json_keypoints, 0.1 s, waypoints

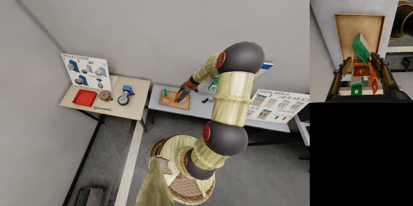R 545 91 96, -1 25 -97, -100 -4 0, 68. Base. Camera 39 206 944, 42 9 -90, 21 -98 0
{"arm": {"points": [546.8, 60.2, 211.9, 589.2, 92.6, 95.7, 501.1, 88.7, 96.0]}, "base": [0.0, 0.0, 0.000]}

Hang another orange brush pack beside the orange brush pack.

{"arm": {"points": [545.6, 60.9, 210.8, 589.3, 92.4, 94.9, 501.2, 89.8, 94.4]}, "base": [-0.2, 0.8, 0.000]}
